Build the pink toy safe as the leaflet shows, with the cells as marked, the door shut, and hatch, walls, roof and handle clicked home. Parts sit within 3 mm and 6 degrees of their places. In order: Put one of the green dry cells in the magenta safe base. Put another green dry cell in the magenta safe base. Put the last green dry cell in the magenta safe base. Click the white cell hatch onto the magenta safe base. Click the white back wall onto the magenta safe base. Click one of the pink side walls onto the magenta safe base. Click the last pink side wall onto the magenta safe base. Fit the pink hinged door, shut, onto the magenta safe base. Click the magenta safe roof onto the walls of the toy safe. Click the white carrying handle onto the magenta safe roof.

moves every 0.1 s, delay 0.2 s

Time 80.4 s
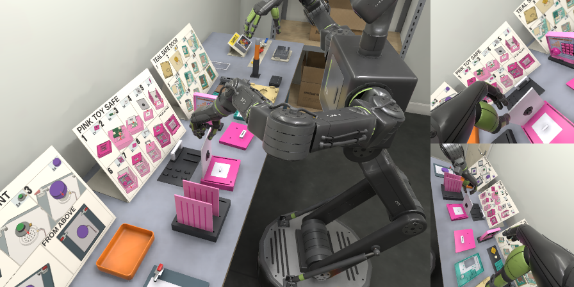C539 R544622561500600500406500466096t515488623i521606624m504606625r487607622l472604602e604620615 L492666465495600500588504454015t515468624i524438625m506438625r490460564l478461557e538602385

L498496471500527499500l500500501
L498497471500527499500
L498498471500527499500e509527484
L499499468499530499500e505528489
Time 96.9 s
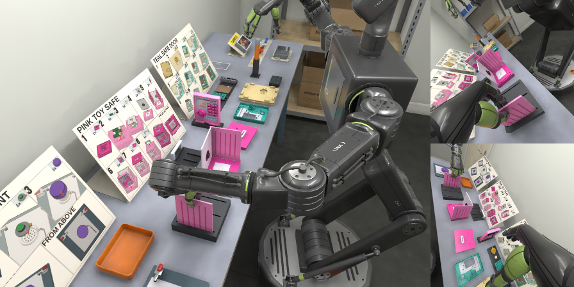C539 R544622560500600500406500466096t515488623i521606624m504606625r487607622l472604602e604620615 L485680409500600500470500405003t515461625i524444626m507444626r490460565l479461559e546625371

Lt500492497i499503498m499502498
Lt501486495i498504498m499504497r500499498l500499498
L501499499t502482493i498506497m499506496r500500497l501500497
L501494500t502484494r500500497l501500497
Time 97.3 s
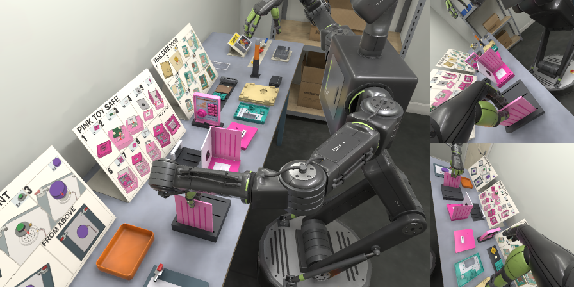C539 R544622561500600500406500466096t515488623i521606624m504606625r487607622l472604602e604620615 L485680409500600500470500405000t515461625i524446626m506445626r490460565l479461559e546625371

L501488500i499508497m500507497r500500497l501499497
L501482500r500500497l501499498
L502478502r500500497l500500498
L506473511500499500500r500499497l500500498
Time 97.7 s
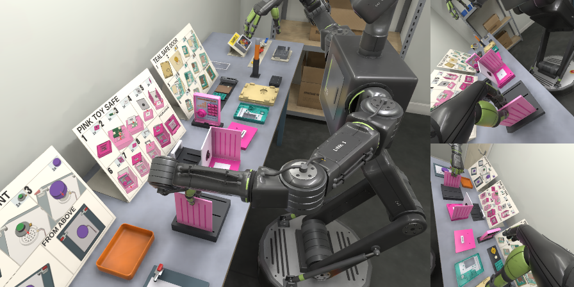C539 R544622560500600500406500466096t515488623i521606624m504606625r487607622l472604602e604620615 L485677409500600500470500405000t515459624i524445625m506445625r490460561l479460555e546624371

L511471522
L516476535501498500500e503490497
L520484545501497500500r500499498l500499498e501491499
L522492549501497500500e499495501
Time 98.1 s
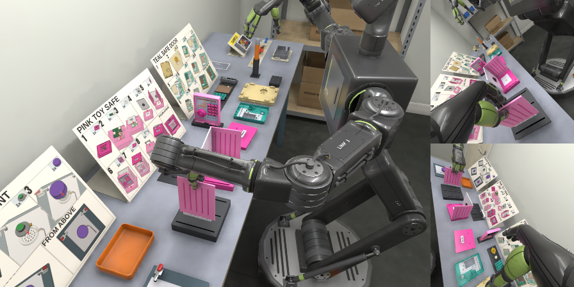C539 R544622560500600500406500466096t515488623i521606624m504606625r487607622l472604602e604620615 L488666416500600500471500404000t515459624i524446625m507445626r490459558l479460553e547621370

L522498550502498499500e496499504
L522503549503498499500r499499499l500499499e494500506
L521508547502497500500e493502507
L519513540e493505507
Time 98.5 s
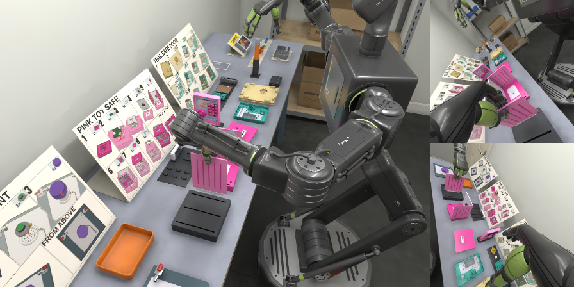C539 R544622561500600500406500466096t515488623i521606624m504606625r487607622l472604602e605620615 L497663438501600502474502403000t515459624i524446625m507445626r490458556l478459551e547618370

Re498501500 L515515532502498500500e493505508
L509516518
L504513506
L501507499
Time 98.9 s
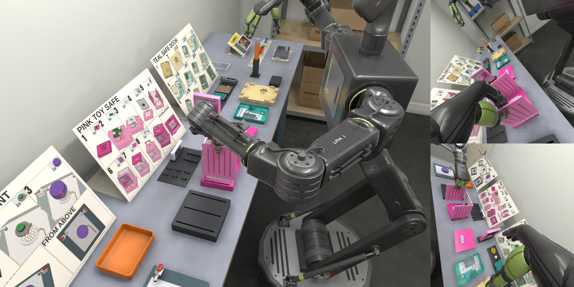C539 R544622561500600500406500466096t515488623i521606624m504606625r487607622l472604602e605620615 L503669454501600503478504403000t515459624i524446625m507445626r489458556l478458551e543619373

hold
hold
hold
hold
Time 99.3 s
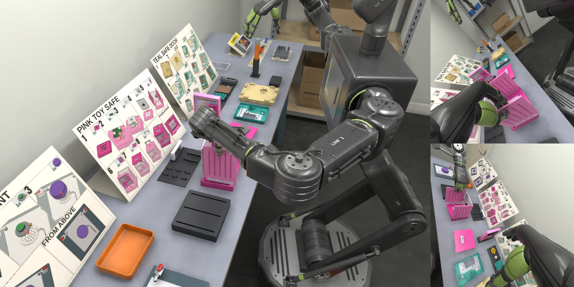C539 R544622561500600500406500466096t515488623i521606624m504606625r487607622l472604602e604620615 L503672455501600504478504403000t515459624i524446625m507445626r489458556l478458551e543621374

hold
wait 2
L497500500500500499500
L492500500501499498500
L490501500501498497500
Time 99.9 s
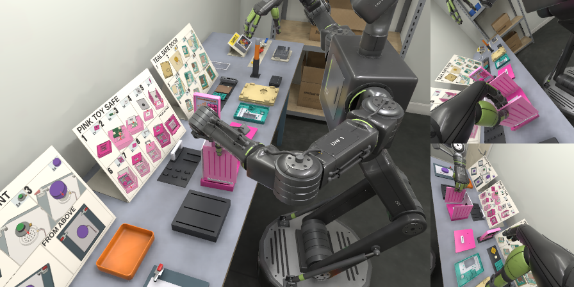C539 R544622561500600500406500466096t515488623i521606624m504606625r487607622l472604602e604620615 L503672455501600504478504403000t515459624i524446625m507445626r489458556l478458551e543621374

L491501500
L495501501501499499500
L500501502
L502503501500500500500
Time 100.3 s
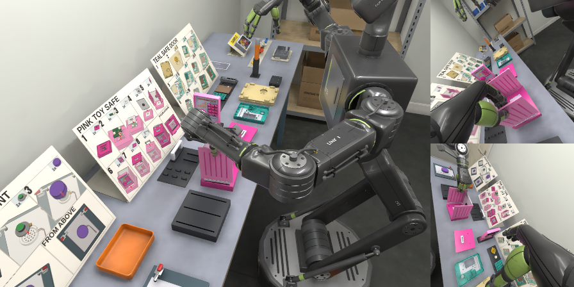C539 R544622561500600500406500466096t515488623i521606624m504606625r487607622l472604602e604620615 L499673455505600505480506402000t515459624i524446625m507445626r489458556l478458551e541622376

L502504500
L500504499
L499502499
L501501499500500502500
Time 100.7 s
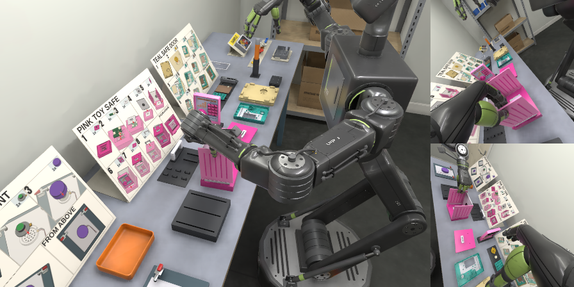C539 R544622561500600500406500466096t515488623i521606624m504606625r487607622l472604602e604620615 L499675456505600505480506402000t515459624i524446625m507445626r489458556l478458551e541623376

L504500500500500503500
L506500500500500503500
L506500499500500503500m499508496r500499500
hold
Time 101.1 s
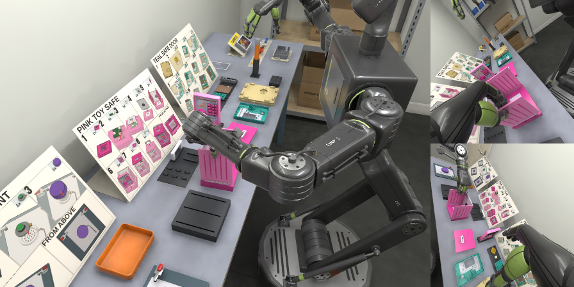C539 R544622561500600500406500466096t515488623i521606624m504606625r487607622l472604602e604620615 L500676456502600505480506402000t515459624i524446625m507445626r489458556l478458551e541624376

hold
hold
hold
L501501499t503483494i497509497m499509496
L501503499t503482493i497510496m499510495
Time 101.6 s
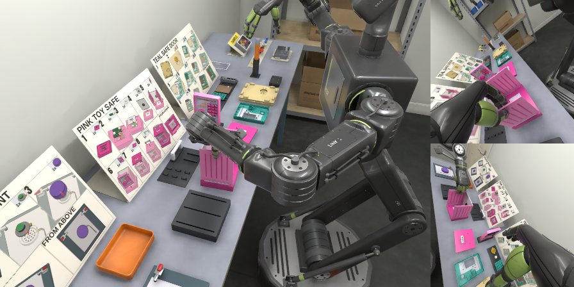C539 R544622561500600500406500466096t515488623i521606624m504606625r487607622l472604602e604620615 L501676456500600505480505402000t515459624i524446625m506445625r490457556l478458551e542623375

L501503499t503481493
L501503499
L501504499t503481492
L501505499
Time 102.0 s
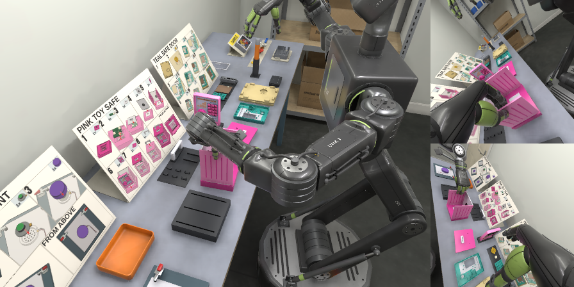C539 R544622561500600500406500466096t515488623i521606624m504606625r487607622l472604602e604620615 L501677456500600505480505402000t515459625i523446625m506445625r490457556l478458551e542624375

hold
hold
L500502499t502486495i499507498m500507497
L500499499t501495499i500502499m500502499e499496500
Lt500501500i500499500m500499500
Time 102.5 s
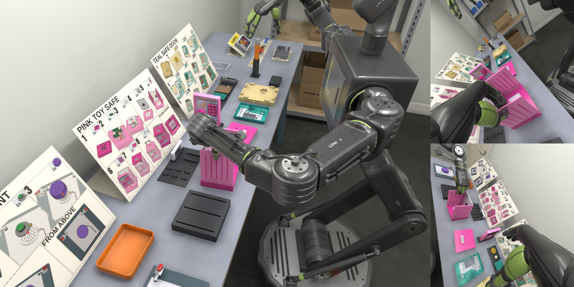C539 R544622561500600500406500466096t515488623i521606624m504606625r487607622l472604602e604620615 L501678456500600505480505402000t515459624i523446625m506446625r490457556l478458551e542624375

L501499499t500503500i500497500m499497500
L501494499t500505500i500495500m500495500
L501488499t500518499i499484499m500483499r500502503l500501504
L500482500i500484500m500485500r500502506l500501503
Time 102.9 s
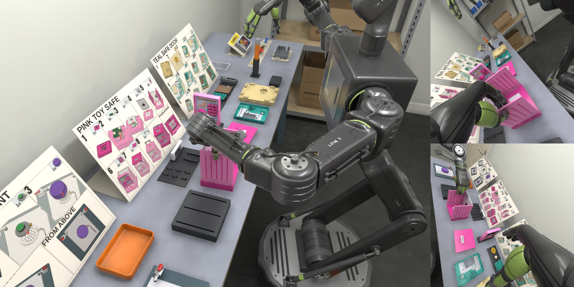C539 R544622561500600500406500466096t515488623i521606624m504606625r487607622l472604602e604620615 L501677456500600505480505402004t515462625i524443626m506443625r490457556l478458551e542623375

L497478500t500512500i500489500r500501504l501502505
L484476503499498500500r500500502l500500503
L472476506497496500500r500500502l500499503e486485520
L465477508497496500500l500500503
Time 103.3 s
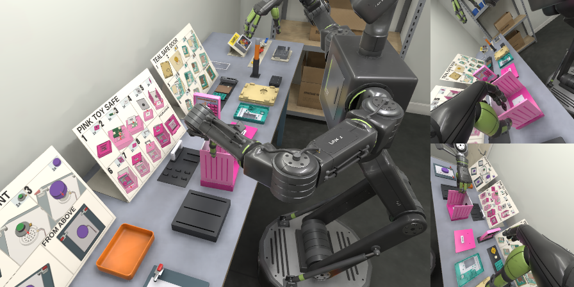C539 R544622561500600500406500466096t515488623i521606624m504606625r487607622l472604602e604620615 L499669456500600505480505402036t515479624i524428625m506428625r490459561l478460555e542621375

L466479508497496501500r500500502l501500502
L475485505498497501500r500500502
L485490502498498501500r500500502l501501501
L494495500r500500502
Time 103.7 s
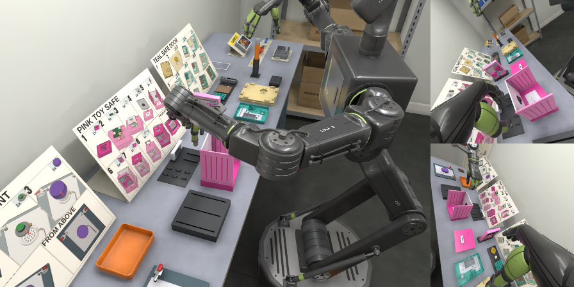C539 R544622561500600500406500466096t515488623i521606624m504606625r487607622l472604602e604620615 L485660459500600501486501401037t515479625i524427625m506427625r490459563l478460558e535616385

L499498499
Lr500501501
hold
hold
hold
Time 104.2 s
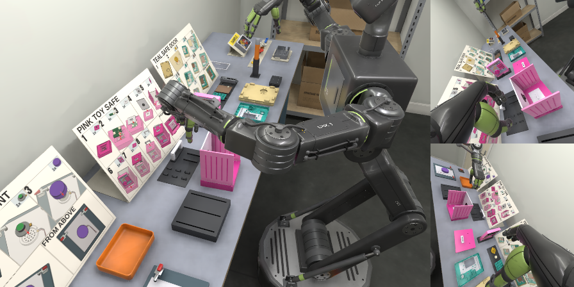C539 R544622561500600500406500466096t515488623i521606624m504606625r487607622l472604602e604620615 L482659459500600500487500401037t515479625i524427625m506427625r490460566l479461559e533615389

hold
L501499498
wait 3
B499497498
B495488491
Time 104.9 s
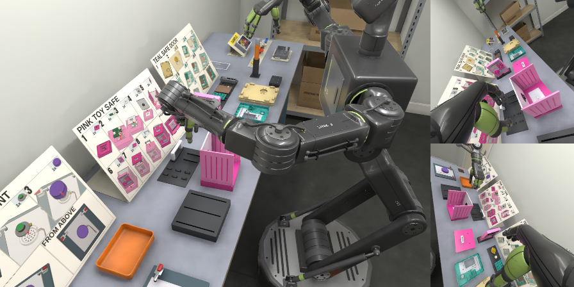C539 R544622561500600500406500466096t515488623i521606624m504606625r487607622l472604602e604620615 L482659459500600500487500401037t515479625i524427625m506427625r490460566l479461559e533615389

B490477481
L503498504500500500500 B485465472
B481456465
B478450461
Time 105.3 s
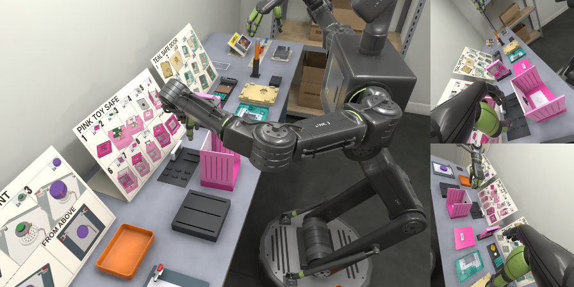C539 R547622565500600501405501468096t515488623i521606624m504606625r487607622l472604602e610620620 L483660466500600500485500401037t515479625i524427625m506427625r490460566l479461559e533615396

B477447458
B477447458
B478450461
R500499496501500500500 B481456466
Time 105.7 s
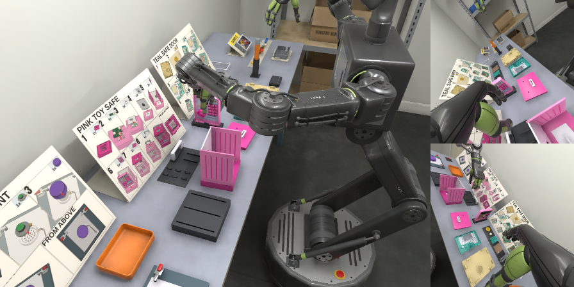C539 R570622595500600500402500480096t515488623i521606624m504606625r487607622l472604602e637620640 L494659503500600500473500404037t515479625i524427625m506427625r490460566l479461559e534615426

R500498496 B485465472
B490476480
B495489490
L498500496
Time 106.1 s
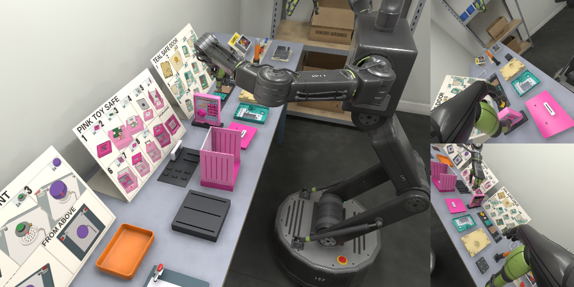C539 R592622618500600500401500490096t515488623i521606624m504606625r487607622l472604602e662620656 L507659535500600500463500407037t515479625i524427625m506427625r490460566l479461559e539615453

hold
hold
hold
hold
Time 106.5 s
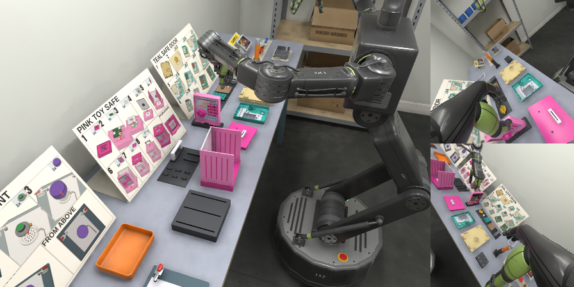C539 R594622620500600501400500491096t515488623i521606624m504606625r487607622l472604602e666620658 L508659538500600500462500407037t515479625i524427625m506427625r490460566l479461559e539615457

hold
hold
hold
hold
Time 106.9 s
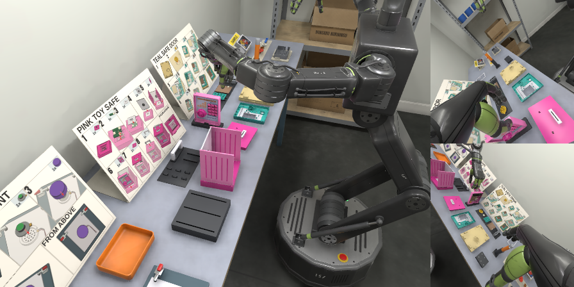C539 R595622621500600500400500492096t515488623i521606624m504606625r487607622l472604602e667620657 L509659539500600500462500408037t515479625i524427625m506427625r490460566l479461559e539615457

L496501501
L490504504500499500500
L479509508500497500500
L469513512500496501500
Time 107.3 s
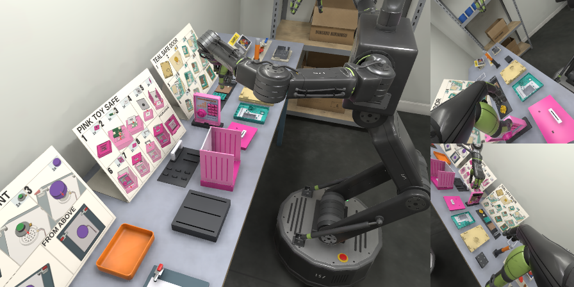C539 R595622620500600500400500492096t515488623i521606624m504606625r487607622l472604602e667620657 L507659539500600500462500407037t515479625i524427625m506427625r490460566l479461559e539615458

L466517513500496501500
L469518512500496500500
L480517507
L492513502500499501500
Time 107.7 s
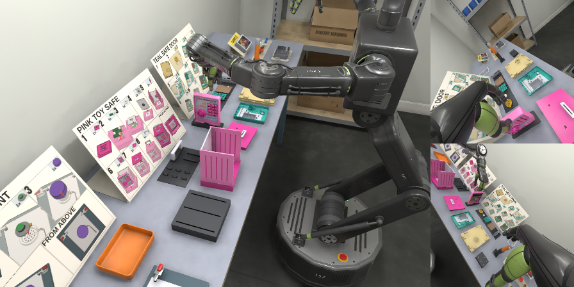C539 R595622621500600500400500492096t515488623i521606624m504606625r487607622l472604602e667620657 L494666545501600500467500405037t515479625i524427625m506427625r490460566l479461559e537621475

L499506499
L501501498
hold
hold
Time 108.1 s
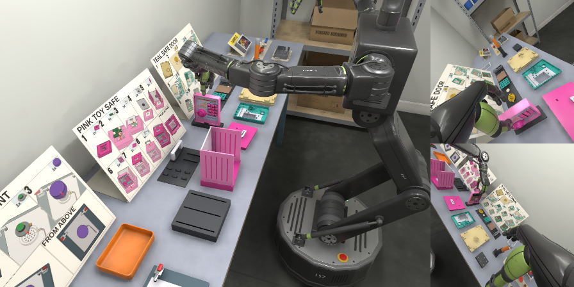C539 R595622621500600500400500492096t515488623i521606624m504606625r487607622l472604602e667620657 L490671546500600500469500405037t515479625i524427625m506427625r490460566l479461559e537623477

hold
hold
hold
hold
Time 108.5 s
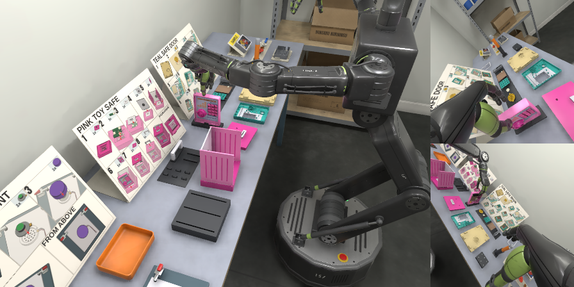C539 R595622621500600500400500492096t515488623i521606624m504606625r487607622l472604602e667620657 L490671546500600500469500405037t515479625i524427625m506427625r490460566l479461559e537623478

hold
hold
L501498499
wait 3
L501504499
L502509500e500503500
L503516501e501505500
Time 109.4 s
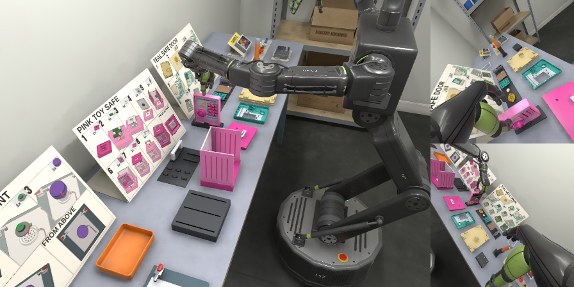C539 R595622621500600500400500492096t515488623i521606624m504606625r487607622l472604602e667620657 L490671546500600500469500405037t515479625i524427625m506427625r490460566l479461559e537623478

L502519501
L501517500
L501511499
L501506499
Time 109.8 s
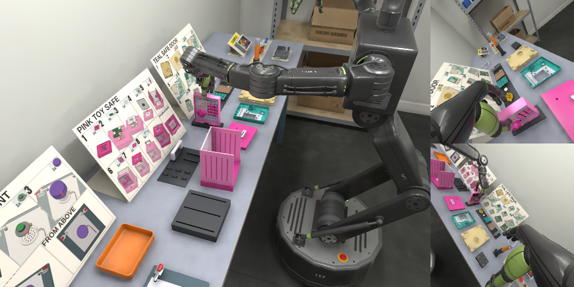C539 R595622621500600500400500492096t515488623i521606624m504606625r487607622l472604602e667620657 L490677547500600500469500405037t515479625i524427625m506427625r490460566l479461559e537625478

L501501498
hold
hold
Lt500494500i500505500m500505500
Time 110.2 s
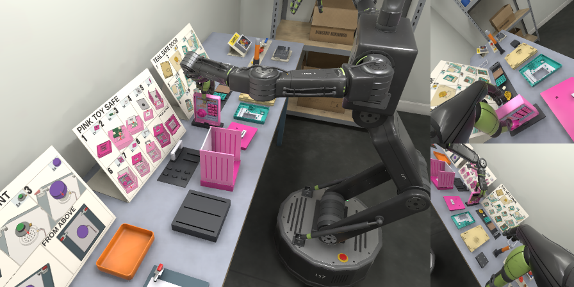C539 R595622621500600500400500492096t515488623i521606624m504606625r487607622l472604602e667620657 L490681547500600500469500405037t515479625i524427625m506427625r490460566l479461559e537627478

hold
Lt500494500i500505500m500505500
Lt500495500i500505500m500505500
Lt500495500i500505500m500505500
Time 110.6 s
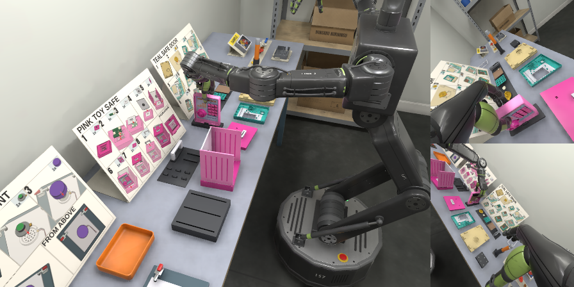C539 R595622621500600500400500492096t515488623i521606624m504606625r487607622l472604602e667620657 L490681547500600500469500405028t515474625i524432625m506432625r490460566l479461559e537627478

Lt500495500i500505500m500505500
Lt500498500i500505500m500505500
Lt500497499i500501499m500501499
Lt500492498i499502499m500502499r500499498l500500499
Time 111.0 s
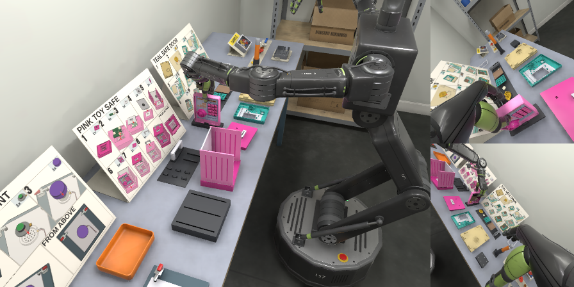C539 R595622621500600500400500492096t515488623i521606624m504606625r487607622l472604602e667620657 L490681547500600500469500405019t515470625i524437626m506437626r490460566l479461559e537627478

Lt500491497r500500497l500500497
L501498499i499504499m500503499r500500497
L501494499m500504498r500500497l501499497
L501488499t501493499r500500497
L502482499500499500500i500504499r500500497l501499498
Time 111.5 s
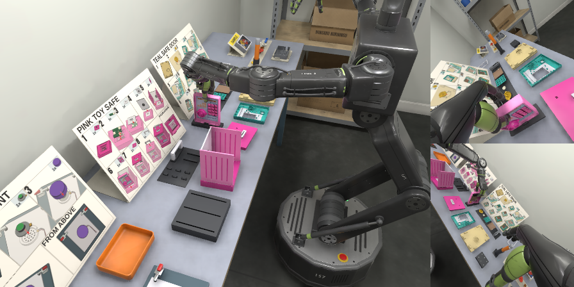C539 R595622621500600500400500492096t515488623i521606624m504606625r487607622l472604602e667620657 L490681547500600500469500405018t515469624i523436625m506436626r490460563l478461557e537627478

L504477497500498500500
L512471492500495500500r500499498l500499498
L520466487500490500500e502478461
L526464479501485500500e506473450
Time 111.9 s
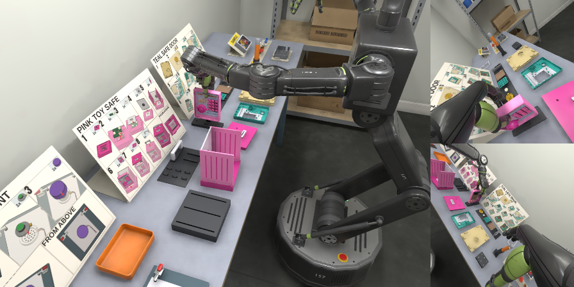C539 R595622621500600500400500492096t515488623i521606624m504606625r487607622l472604602e667620657 L491674547500600500470500404018t515469625i524437625m506437625r490460560l479460554e537624476

L529464472501481500500e512473445
L529466467500479500500e518476445
L529468464500477499500e523478447
L527471462501476499500e527482449
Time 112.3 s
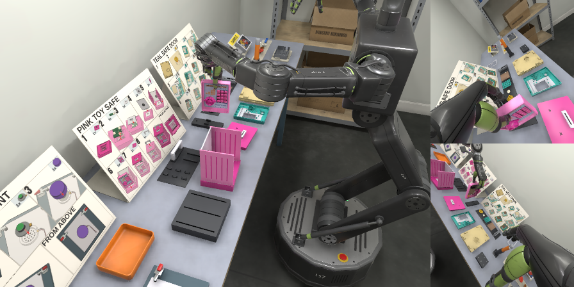C539 R595622621500600500400500492096t515488623i521606624m504606625r487607622l472604602e667620657 L501660539499600500491500400018t515469625i524437625m506437625r490459559l479459553e540613455

L525472460501475499500e530484453
L523474457500475499500
L522476455499474499500
L520478454499473499500
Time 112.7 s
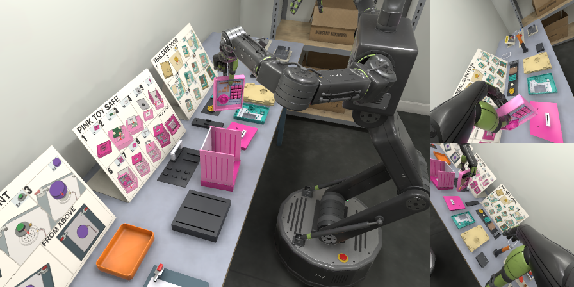C539 R595622620500600500400500492096t515488623i521606624m504606625r487607622l472604602e667620657 L513647523499600501527501404018t515469625i524437625m506437625r490459559l479459553e552605432

L517480453500473499500
L515484450500472499500
L513487448499472499500
L509491448499472499500
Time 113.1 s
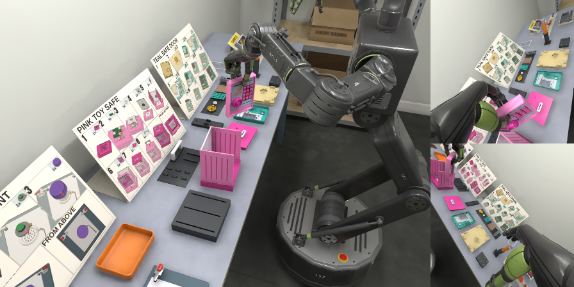C539 R595622620500600500400500492096t515488623i521606624m504606625r487607622l472604602e667620657 L522638503500600501562501422018t515469625i524437625m506437625r490459559l479459553e567605416

L505497447499472499500
L500509449498474499500
L496520454498478500500
L495535468499485499500
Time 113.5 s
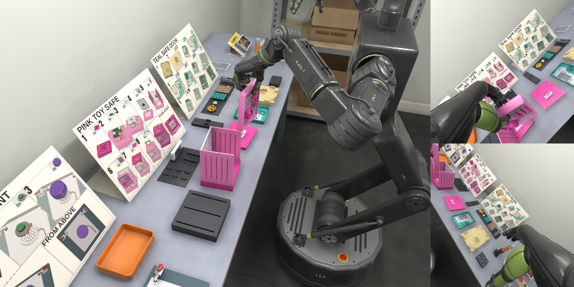C539 R595622620500600500400500492096t515488623i521606624m504606625r487607622l472604602e667620657 L526635481500600502589501454018t515469625i524437625m506437625r490459559l479459553e581614405

L495545482499492499500
L496551493
L499551498e513514497
L501546500
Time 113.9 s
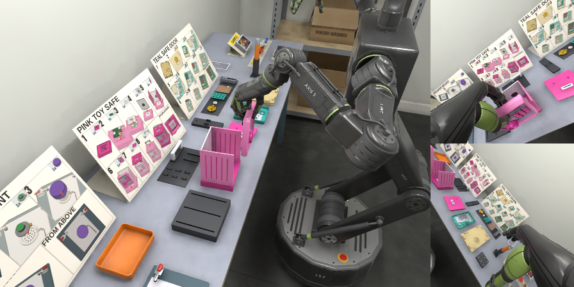C539 R595622620500600501400500492096t515488623i521606624m504606625r487607622l472604602e667620657 L524652466500600501597500477018t515469625i524437625m506437625r490459559l479459553e592625400

L501538500
L501527500
L501516500
L500507500
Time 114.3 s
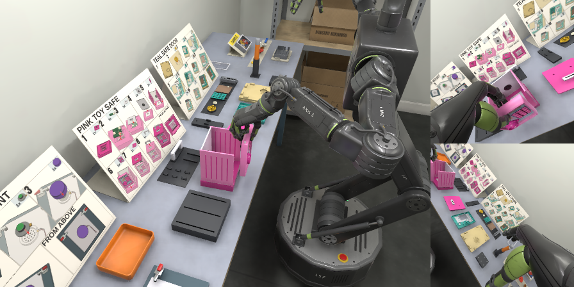C539 R595622620500600501400500492096t515488623i521606624m504606625r487607622l472604602e666621658 L524669466500600500597500477018t515469625i524437625m506437625r490459559l479459553e594628399

L500502500
hold
hold
hold
